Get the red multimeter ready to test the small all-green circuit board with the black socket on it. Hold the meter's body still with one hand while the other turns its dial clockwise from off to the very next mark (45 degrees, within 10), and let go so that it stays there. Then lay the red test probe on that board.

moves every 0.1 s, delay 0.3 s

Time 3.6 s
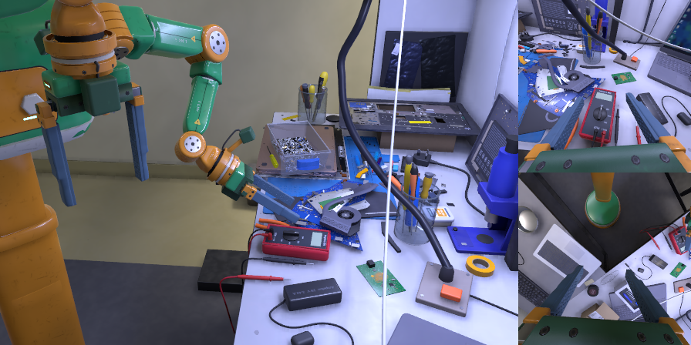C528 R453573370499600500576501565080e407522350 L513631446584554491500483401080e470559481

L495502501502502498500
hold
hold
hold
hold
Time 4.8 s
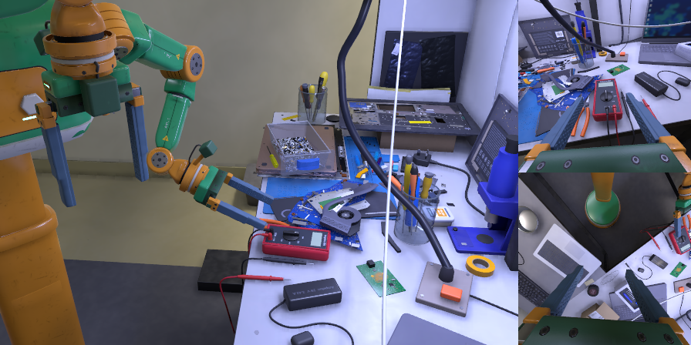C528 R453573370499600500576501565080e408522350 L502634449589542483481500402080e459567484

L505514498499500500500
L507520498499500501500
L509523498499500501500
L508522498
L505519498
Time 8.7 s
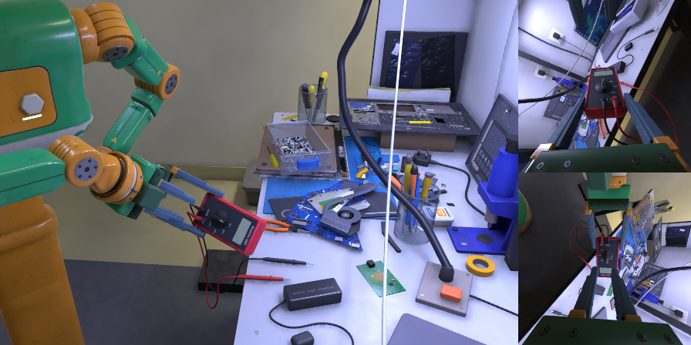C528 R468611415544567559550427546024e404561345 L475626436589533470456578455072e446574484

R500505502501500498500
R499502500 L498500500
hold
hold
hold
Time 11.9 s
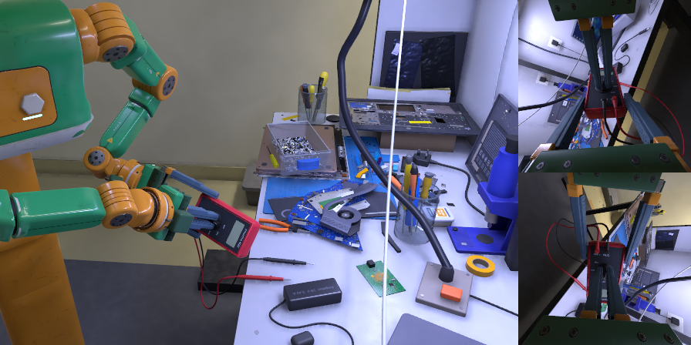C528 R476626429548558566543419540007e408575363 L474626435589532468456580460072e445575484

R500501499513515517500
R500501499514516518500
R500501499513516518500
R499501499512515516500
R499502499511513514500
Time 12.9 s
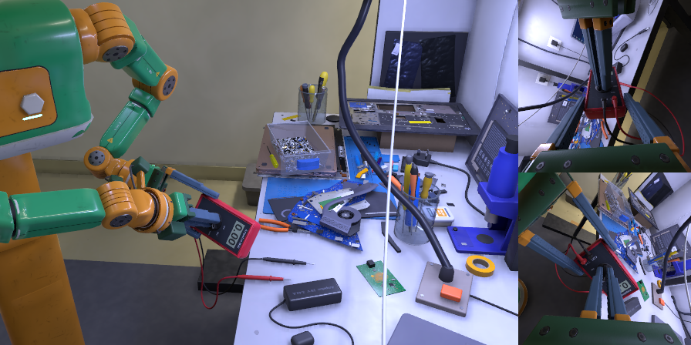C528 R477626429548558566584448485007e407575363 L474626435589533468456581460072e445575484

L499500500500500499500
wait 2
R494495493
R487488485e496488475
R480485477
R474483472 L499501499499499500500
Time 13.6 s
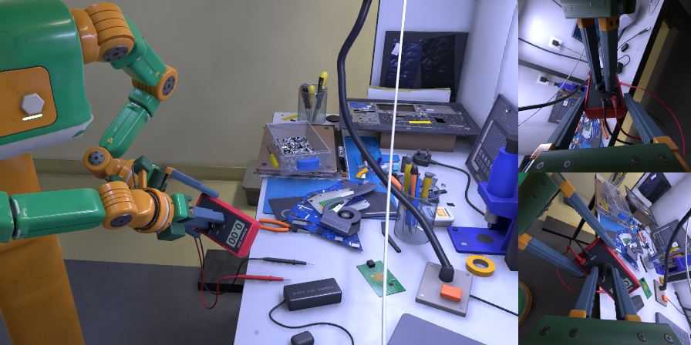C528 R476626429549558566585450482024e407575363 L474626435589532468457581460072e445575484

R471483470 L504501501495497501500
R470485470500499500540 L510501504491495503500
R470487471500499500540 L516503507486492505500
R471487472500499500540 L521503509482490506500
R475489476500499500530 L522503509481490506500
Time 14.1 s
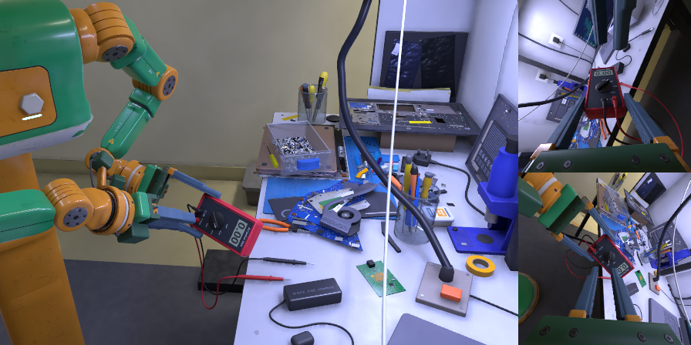C528 R464617414549558565584450481024e399569346 L476626435590532469456578455072e445575484

R481492482 L522504508480489507500
R489497491 L522505508480489507500
R496500498 L521506509481489507500
L521508509481489507500
L522510509480489507500
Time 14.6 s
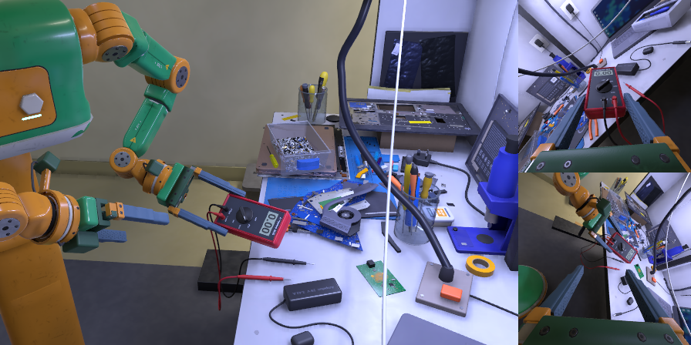C528 R452610401549558565584450481079e384563334 L488629440590535475459551424072e452572484

L522513508480489506500
L521516508481490506500
L516521507484491506500
L512525506488493504500
L506524504494496502500
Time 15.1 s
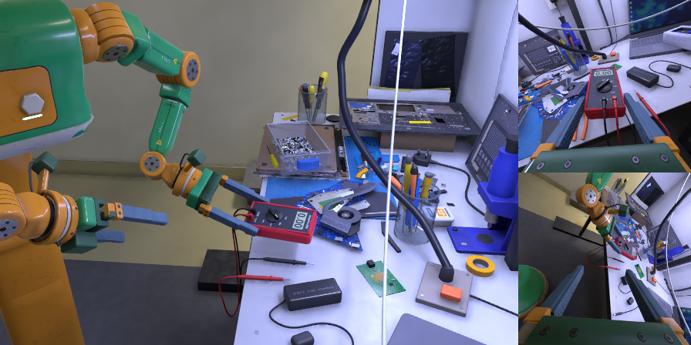C528 R452610401548558566585450482079e383563333 L501635444589540480473514405072e457569484

L500521502
L498516500
L498511500500500500510
L498506500
hold
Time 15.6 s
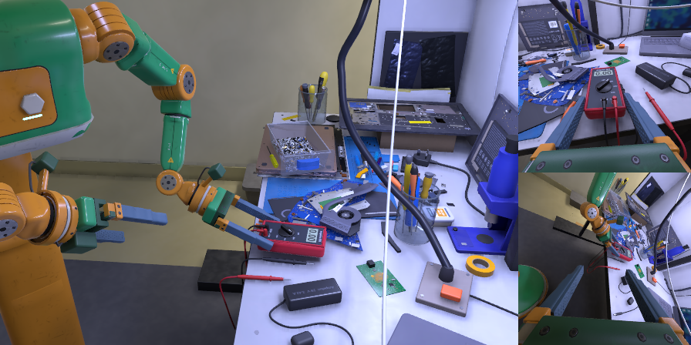C528 R452610401548558566585450482079e383563333 L506647446589543481480498402072e455576480

hold
hold
hold
hold
hold
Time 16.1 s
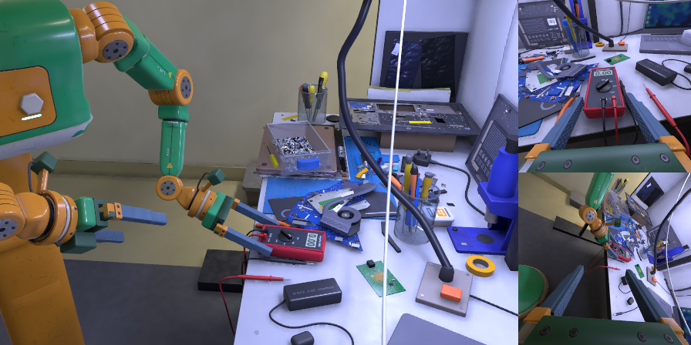C528 R452610401548558566585450482079e384563333 L505649446589543482480498402080e454578479

hold
hold
hold
hold
hold
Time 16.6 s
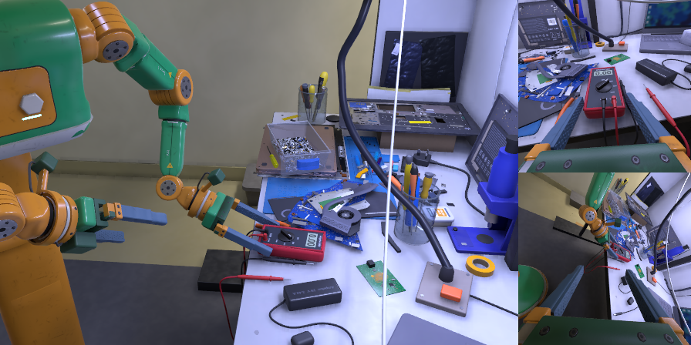C528 R452610401548558566585450482079e384563333 L505649446588543482480498402080e454578479

hold
hold
hold
hold
L498499501
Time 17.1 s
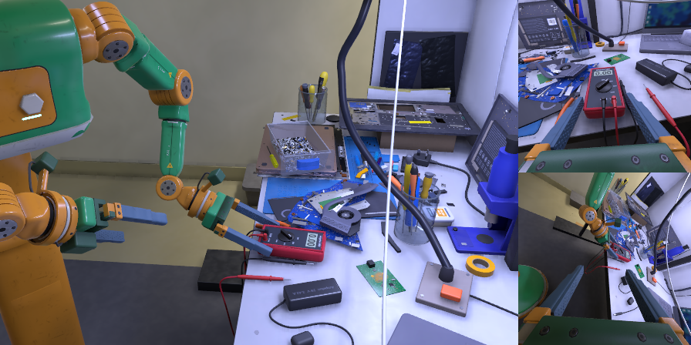C528 R452610401548558566585450482079e384563333 L505649446588543482480498402080e454578479

L494491502
L490481502500500500500
L487473497500500503500
L486470489501499506500
L488477475502496510500
L490489463503495514460e513501493
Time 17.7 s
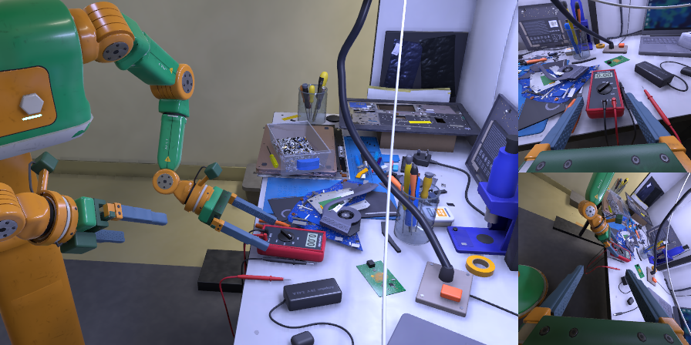C528 R452610401548558566585450482079e384563333 L503644447588543482480498402080e454574481

L490504458503495516460
L491516460503495517460
L492520469502497513470
L494519480501499509500
L496513490500499505500
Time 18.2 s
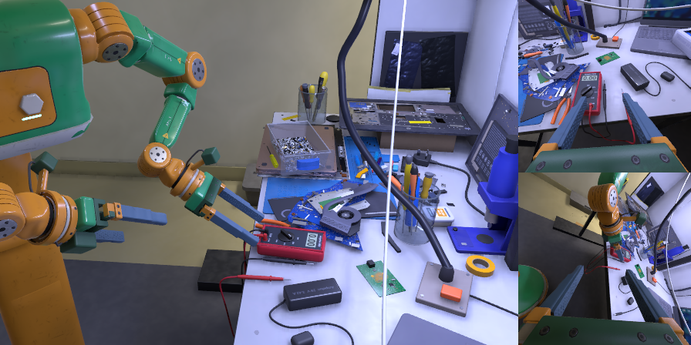C528 R452610401548558566585450482079e384563333 L497635432578562490488499401057e460572480

hold
hold
L499501500
hold
hold
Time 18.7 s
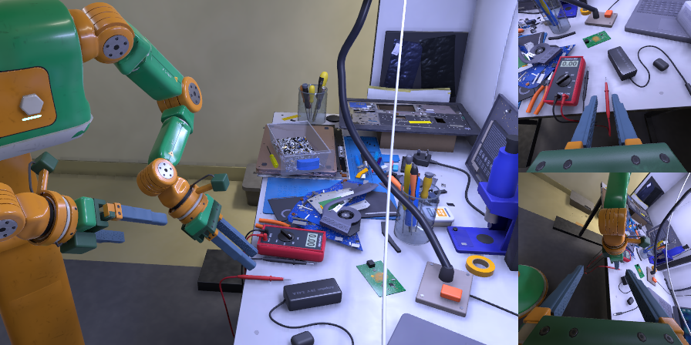C528 R452610401548558566585450482079e384563333 L495643422568573495492500400027e459581473

L501504499500501500500
L504508498
L506512497
L506515496500501500500
L504515498
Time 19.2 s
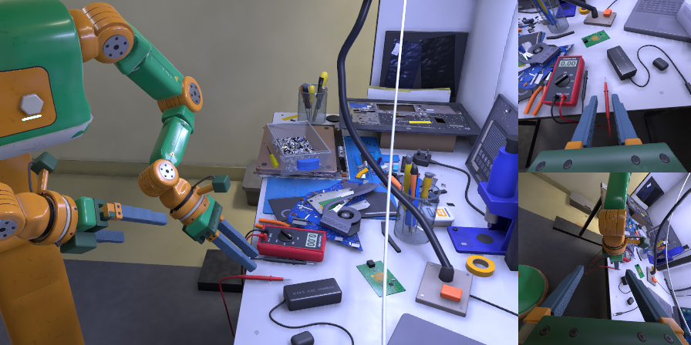C528 R452610401548558566585450482079e384563333 L496644422568573494491500400027e459581473

L502512499
L500509500
L500506500
L499504500
L499502500
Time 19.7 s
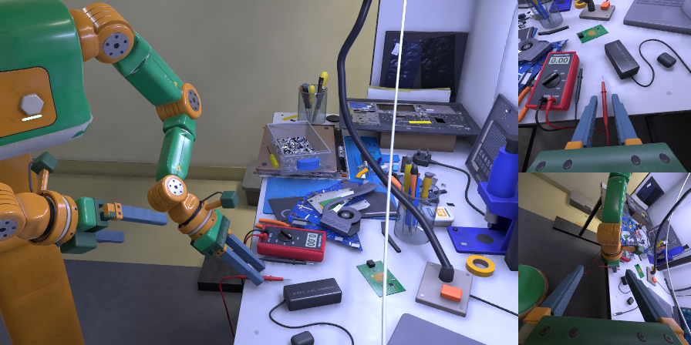C528 R452610401548558566585450482079e384563333 L499651421568573493490500400027e458583470

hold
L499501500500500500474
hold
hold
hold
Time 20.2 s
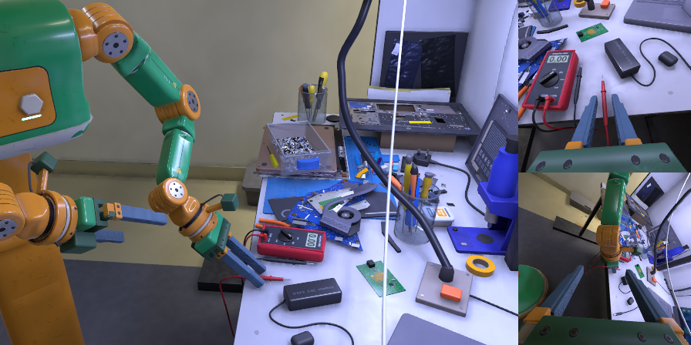C528 R452610401548558566585450482079e384563333 L499652421568573493490500400025e458584469

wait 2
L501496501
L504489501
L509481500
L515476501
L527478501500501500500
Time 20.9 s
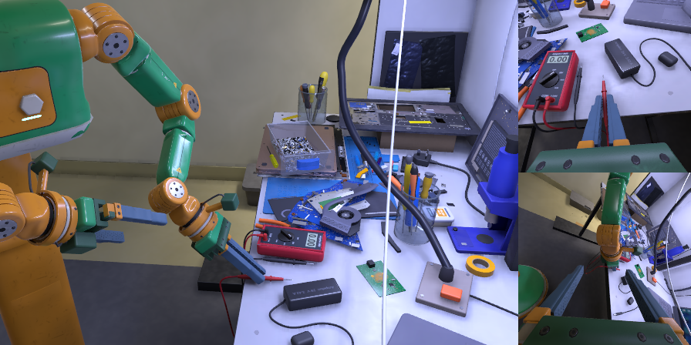C528 R452610401548558566585450482079e384563333 L499651421568573493490500400008e458583470

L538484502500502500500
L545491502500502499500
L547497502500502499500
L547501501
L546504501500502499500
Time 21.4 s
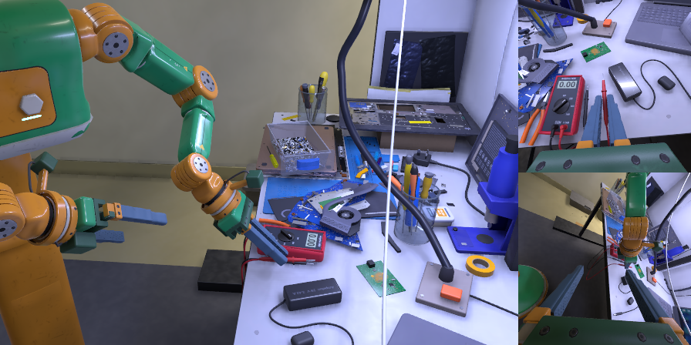C528 R452610401548558566585450482079e384563333 L512640422567574492489500401010e468575472

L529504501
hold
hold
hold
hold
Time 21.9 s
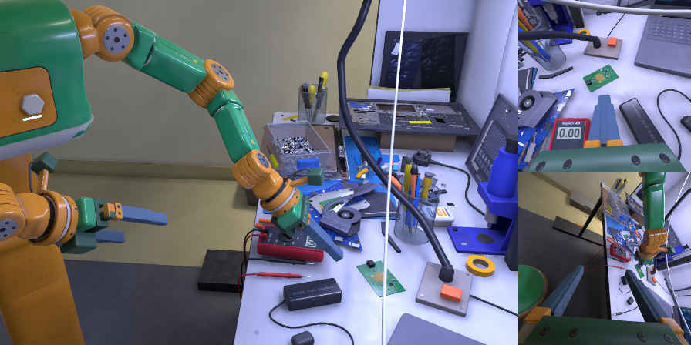C528 R452610401548558566585450482079e383563333 L536641422567573490485500401000e474572467

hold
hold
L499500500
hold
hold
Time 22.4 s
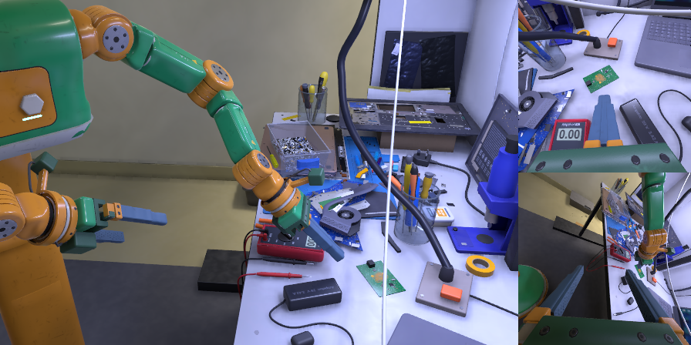C528 R452610401548558566585450482079e383563333 L536641422568573490485500401000e474573467

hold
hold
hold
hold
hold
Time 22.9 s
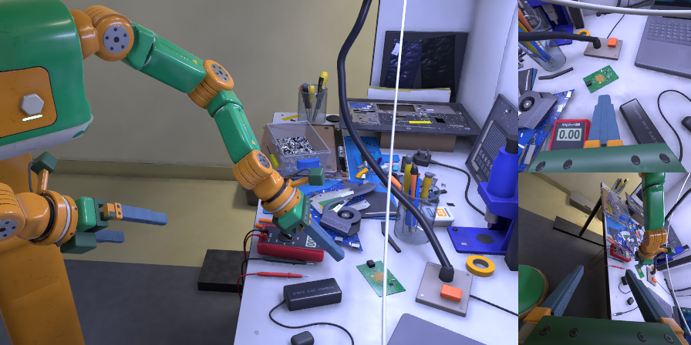C528 R452610401548558566585450482079e383563333 L536641422568573490485500401000e474573467

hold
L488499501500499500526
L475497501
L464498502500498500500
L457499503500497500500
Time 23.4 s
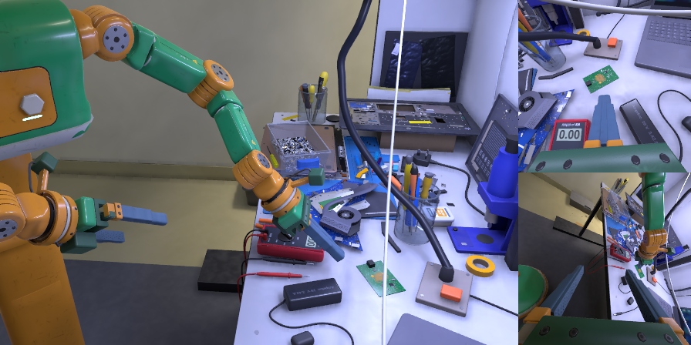C528 R452610401548558566585450482079e383563333 L536641422568573490485500401000e474573467

L453503503500497500500
L454507502500497500500
L462508502
L473507502500498500500
L485505501
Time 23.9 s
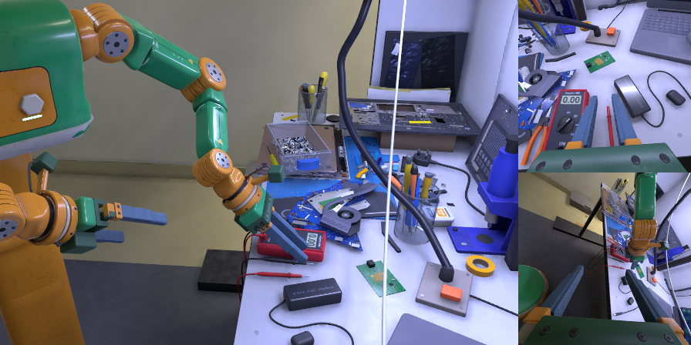C528 R452610401548558566585450482079e383563333 L516640423568573493489500401026e469573472

L493503500
hold
hold
hold
L501505500
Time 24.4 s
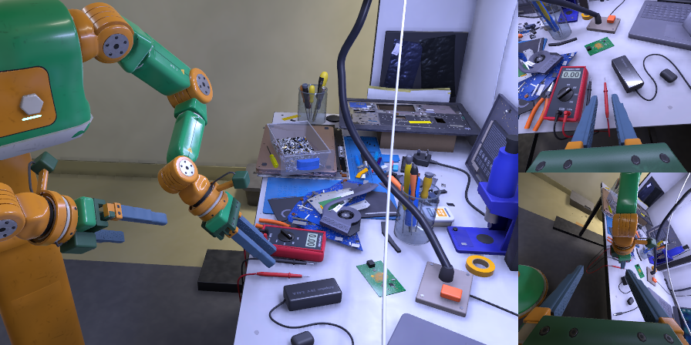C528 R452610401548558566585450482079e384563333 L504642424568573494492500400026e464577473

L503509499
L505513498500501500500
L506516499
L504515499
L501513500
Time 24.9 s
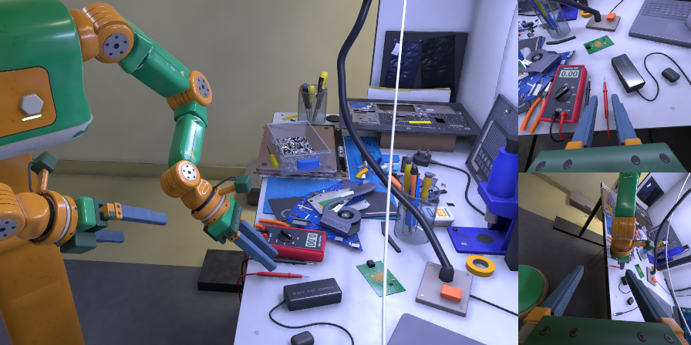C528 R452610401548558566585450482079e384563333 L505645423568573494492500400026e463578472

L500510500
L500506500
L499503500
L499503500
hold
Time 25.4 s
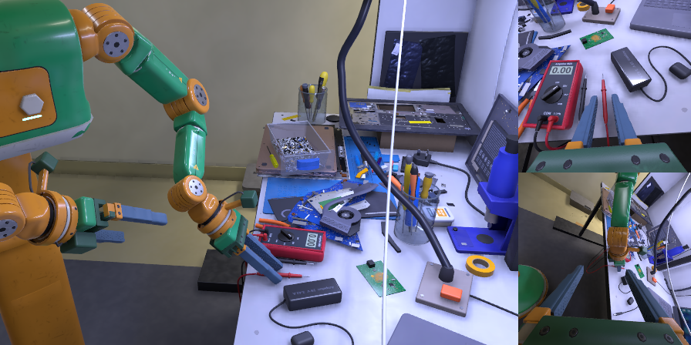C528 R452610401548558566585450482079e384563333 L507652423568573494491500400026e462581469

L499503500500500501474
hold
hold
L500502503501500500500
hold
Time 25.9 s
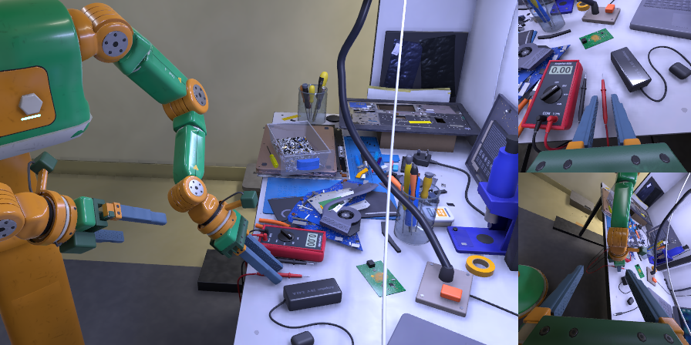C528 R452610401548558566585450482079e384563333 L507652422568573493491499400014e462582469

hold
hold
hold
L501496501
L504489501
L509480501
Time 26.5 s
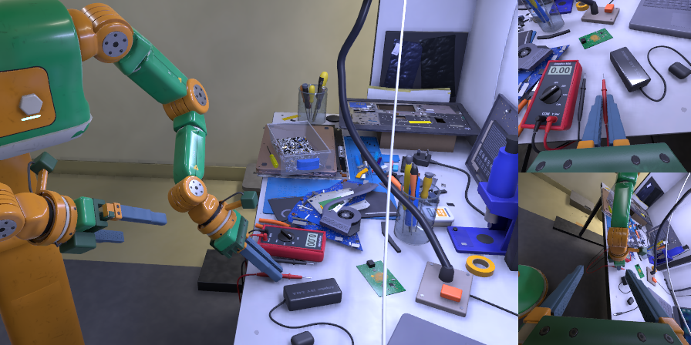C528 R452610401548558566585450482079e384563333 L507652423568573493491500400008e462581469

L515474501
L528477500500501500500
L542485499500502500500
L550494499500503499500
L551501499500503499500
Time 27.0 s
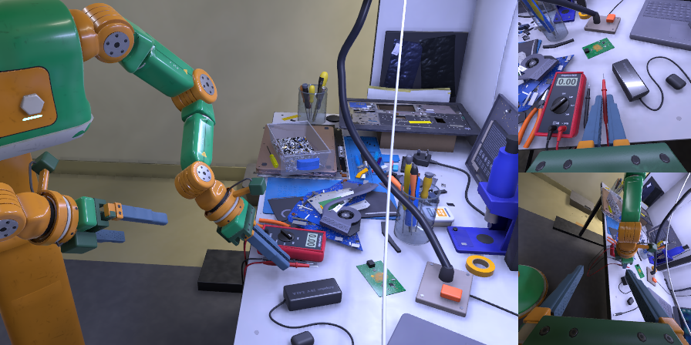C528 R452610401548558566585450482079e384563333 L512644423567574494491500400008e467576472

L550507499500503499500
L547512498499502500500
L538515497
L529515496
L520513497
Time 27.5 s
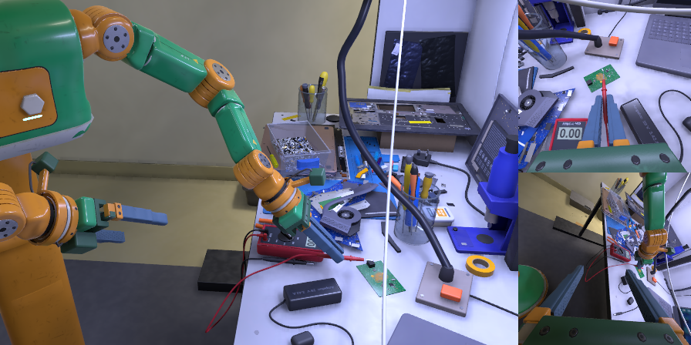C528 R452610401548558566585450482079e383563333 L539642423567574491486501401008e475573466

L512509498
L505505499
L501502499
hold
hold
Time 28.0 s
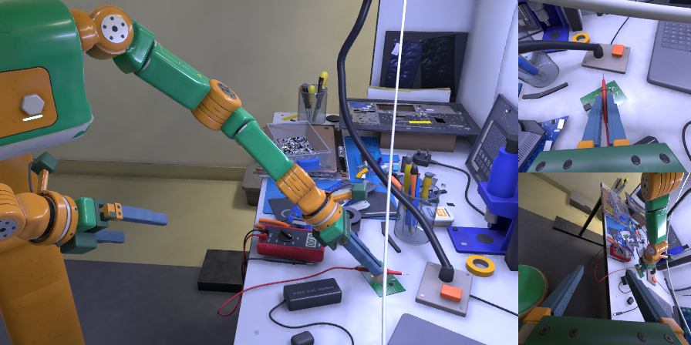C528 R452610401548558566585450482079e383563333 L555648421567573490485500401008e478577451

L498501500
hold
L499503500
L499507500
L499508500
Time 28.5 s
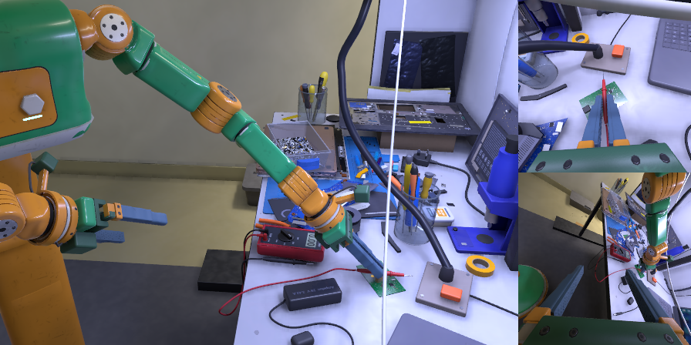C528 R452610401548558566585450482079e383563333 L555649421567573490485500401008e478577450

L499507500
L499505500
L498504500500501500500
hold
hold
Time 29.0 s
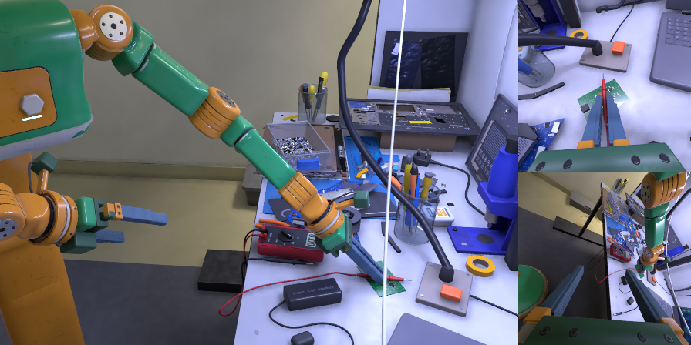C528 R452610401548558566585450482079e383563333 L556652421567573490485500401008e478579446

L500501500500500500500
hold
hold
hold
L499500500
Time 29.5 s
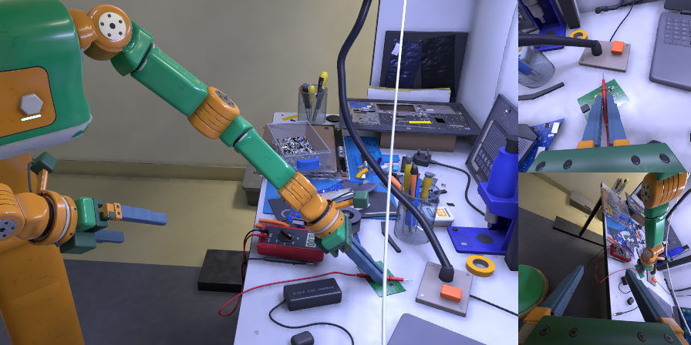C528 R452610401548558566585450482079e384563333 L556652421568573489484500401008e478579446

hold
hold
hold
L499500500500500500510
L499501500500500500504
hold
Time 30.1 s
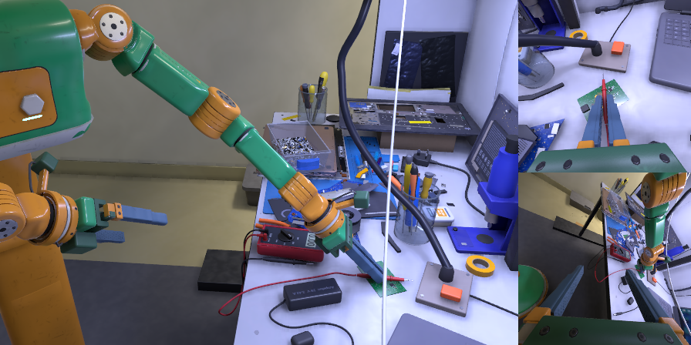C528 R452610401548558566585450482079e383563333 L556652421568573489484500401008e478579446

hold
hold
hold
hold
hold
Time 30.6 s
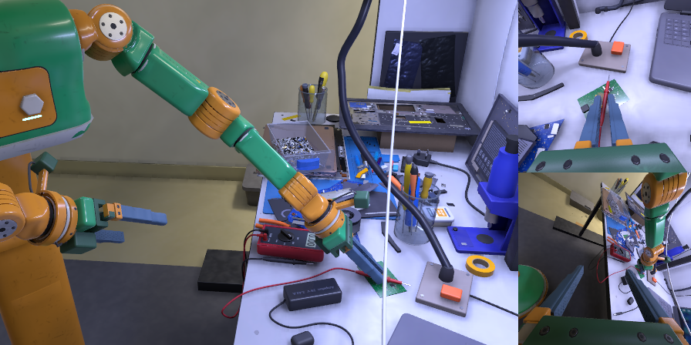C528 R452610401548558566585450482079e383563333 L556652421568573489484500401013e478578446

hold
hold
hold
hold
hold
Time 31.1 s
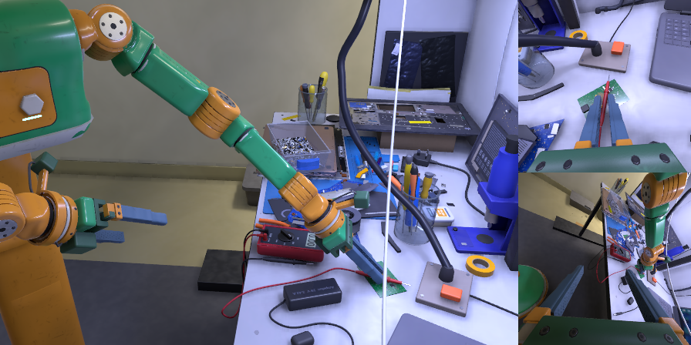C528 R452610401548558566585450482079e383563333 L556652421568573489484500401013e478579446

hold
hold
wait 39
L499500500500500500512
L497498501
L495494501
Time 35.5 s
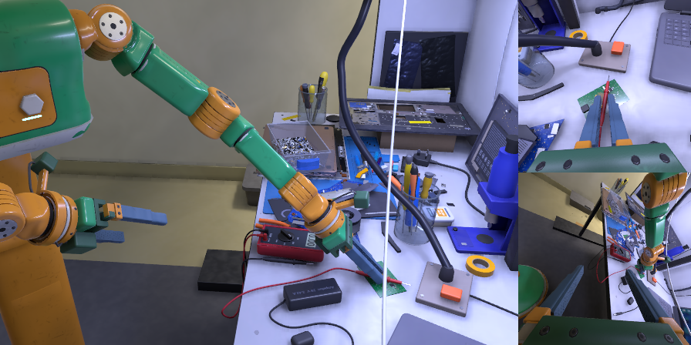C528 R452610401548558566585450482079e383563333 L556652421568573489484500401012e478579446

L490488502
L484481503500499500540
L476476504501500500540
L467474505501500499534
L461474506
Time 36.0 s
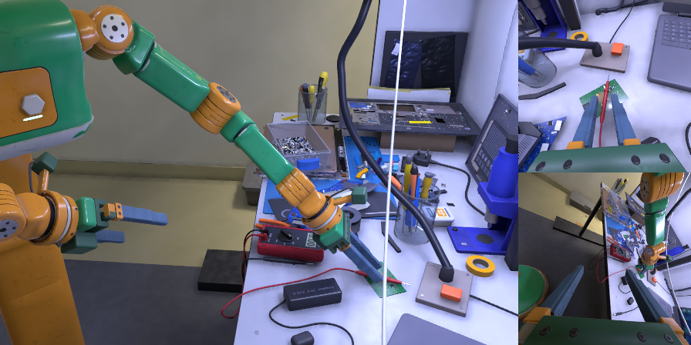C528 R452610401548558566585450482079e383563333 L554649421567573489484500401024e478577452

L458475506
L463480505
L471485504
L482491503500500500500
L492497501
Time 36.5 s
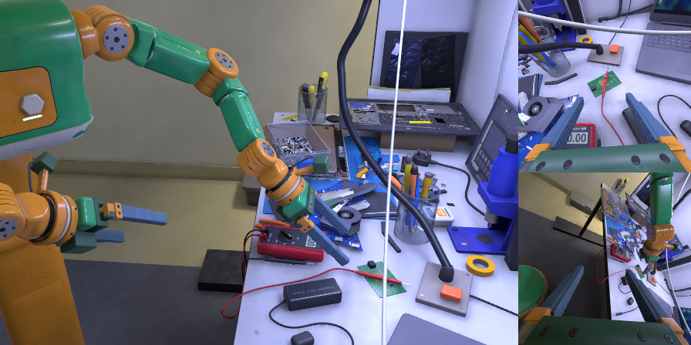C528 R452610401548558566585450482079e383563333 L535635424568573490485500401080e477566470

hold
hold
hold
hold
hold
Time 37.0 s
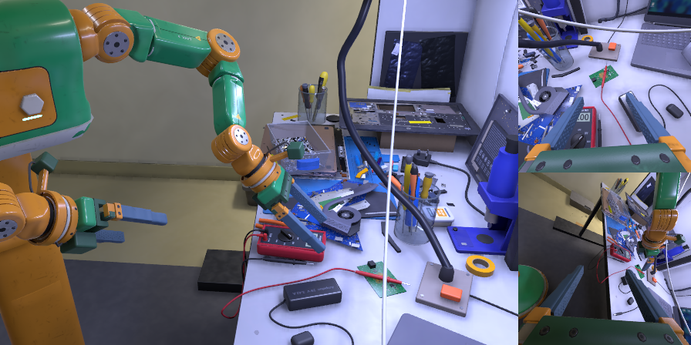C528 R452610401548558566585450482079e383563333 L527630425568573490485500401080e477559473

hold
hold
hold
hold
hold
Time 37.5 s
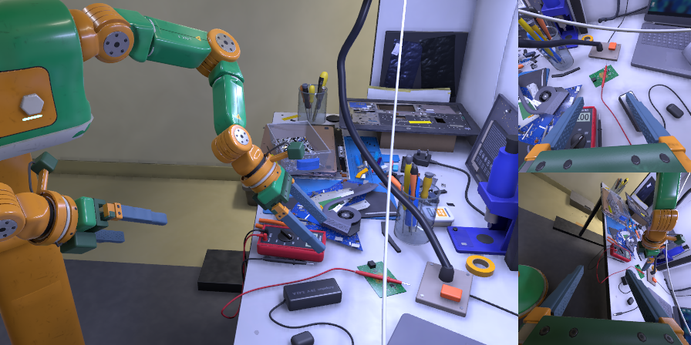C528 R452610401548558566585450482079e383563333 L527630425568573490485500401080e477559473

hold
hold
hold
hold
hold
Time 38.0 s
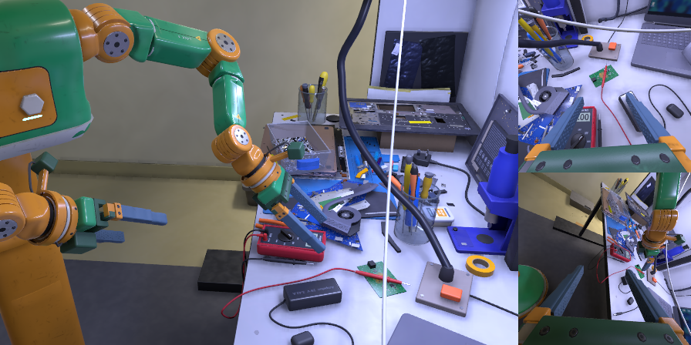C528 R452610401548558566585450482079e383563333 L527630425568573490485500401080e477559473

done
